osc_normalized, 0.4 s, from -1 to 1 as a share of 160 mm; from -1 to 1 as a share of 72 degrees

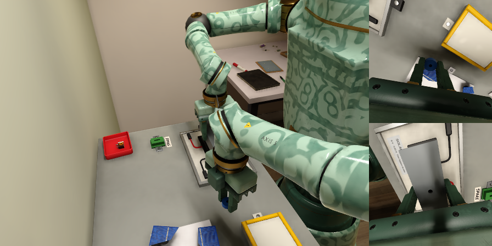R 390 -63 79, 0 -1 -100, 100 7 0, 55. L 431 202 93, 0 0 -100, -36 93 0, 25. Base. Camera 562 556 576, -11 -81 -57, -98 17 -6

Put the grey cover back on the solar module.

[0.003, -0.003, -0.107, 0.000, 0.000, 0.000, 0.10, 0.000, 0.000, 0.000, 0.000, 0.000, 0.000, 0.71, 0.000, 0.000, 0.000]
